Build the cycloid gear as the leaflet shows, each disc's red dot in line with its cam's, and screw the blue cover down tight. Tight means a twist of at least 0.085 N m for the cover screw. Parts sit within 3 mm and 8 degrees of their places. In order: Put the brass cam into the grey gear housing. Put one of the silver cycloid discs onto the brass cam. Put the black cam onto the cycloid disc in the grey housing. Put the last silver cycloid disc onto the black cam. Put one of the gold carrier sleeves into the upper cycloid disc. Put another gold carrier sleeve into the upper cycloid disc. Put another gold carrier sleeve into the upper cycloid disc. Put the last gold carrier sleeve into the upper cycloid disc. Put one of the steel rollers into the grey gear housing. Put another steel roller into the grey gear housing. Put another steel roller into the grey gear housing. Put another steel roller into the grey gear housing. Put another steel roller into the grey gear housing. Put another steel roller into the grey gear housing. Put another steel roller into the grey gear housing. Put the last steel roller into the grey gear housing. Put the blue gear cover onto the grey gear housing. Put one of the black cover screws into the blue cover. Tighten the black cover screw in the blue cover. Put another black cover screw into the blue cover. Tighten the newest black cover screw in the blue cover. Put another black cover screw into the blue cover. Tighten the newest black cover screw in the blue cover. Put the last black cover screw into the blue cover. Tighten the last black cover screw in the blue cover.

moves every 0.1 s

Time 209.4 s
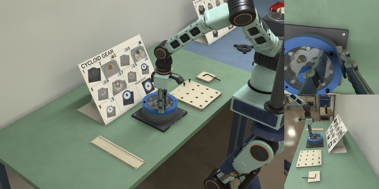C533 R521744596499600500467499406025e585621568

R500499501
R500490501e505499497
R501478502500498500500e511497494
R503470507500491500500e514493495
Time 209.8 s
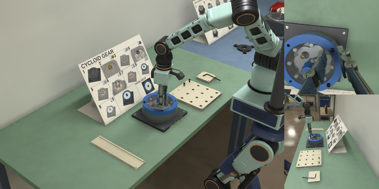C533 R522738597499600500469499405025e588621567

R507470516500481500500e513488505
R512481529500468499500
R517494539500457499500
R518499545500451500500e503480543
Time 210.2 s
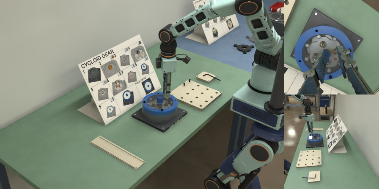C533 R527731611500600499521499402025e592614574

R519500546500449500500e504483543
R519499544500450500500
R518500544501450500500
R519500545501450500500
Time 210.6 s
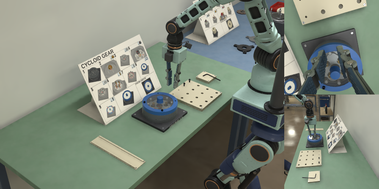C533 R536731630499600499582500443025e594607592

R519500545501449499500
R519499545500449499500
R519500545500450499500
R519500544500450500500
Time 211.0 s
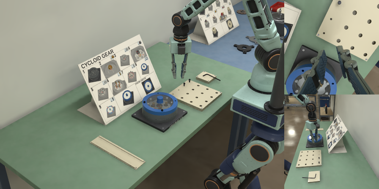C533 R544731650500600499599500515025e596605606

R518500544500450500500
R518500544501450500500
R518502543501452500500e499502522
R516509536500459500500e494506520
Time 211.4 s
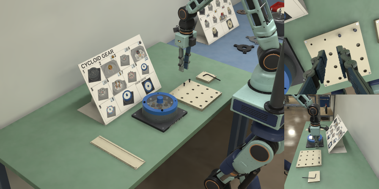C533 R552732668499600500564501577025e597605617

R512519527500469499500e489509520
R506529515501483500500
R502535505501494500500
R501537500
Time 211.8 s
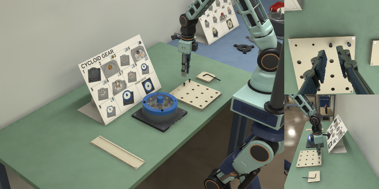C533 R554745674500600500545500589025e590610625

R500536499
R500529499
R500522499
R500512500
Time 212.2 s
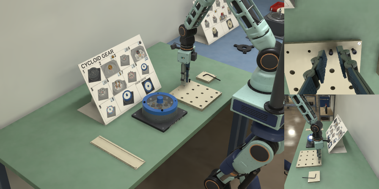C533 R554757674500600500546500589025e583616630

R500504500
hold
hold
R500500500500500500475
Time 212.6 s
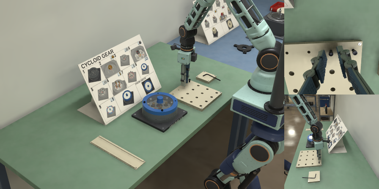C533 R554757674500600500546500589025e583617630

hold
hold
hold
hold
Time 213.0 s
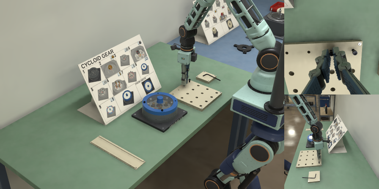C533 R554757674500600500546500589009e583617630

hold
R500495500
R500487500
R500475500
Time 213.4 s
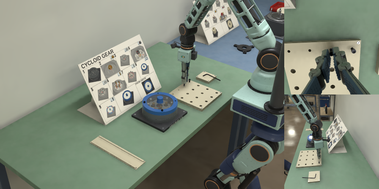C533 R554753674500600500546500589009e584615629

R500462500
R498456498500496500500
R496459495500489500500
R491471490500478499500
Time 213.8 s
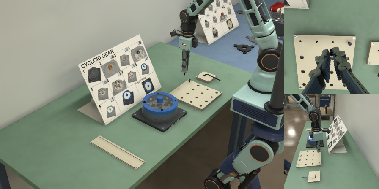C533 R553735672499600501535500594009e595608623

R485487483500465499500
R480499479500456499500e498500497
R479503478499453500500e496501498
R480503477499452500500
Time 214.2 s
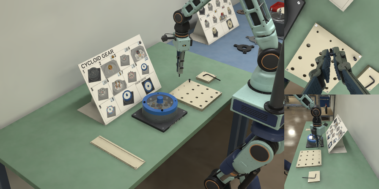C533 R545735663500600500471500596009e595607621

R480502477500452500500
R480502477500453501500
R480503477499453501500
R481503478499454500500
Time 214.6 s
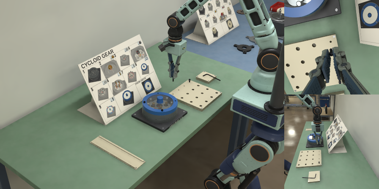C533 R537736654500600500415500553009e594607622

R480502477500454500500
R480502477500453500500
R481502477500453500500
R480502477500453501500e492505501
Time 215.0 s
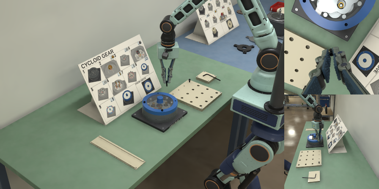C533 R528736644501600501401501485009e591609623

R480502478499454501500e491505500
R481502479499456500500e491506503
R483502481500459500500
R487501484500467501500
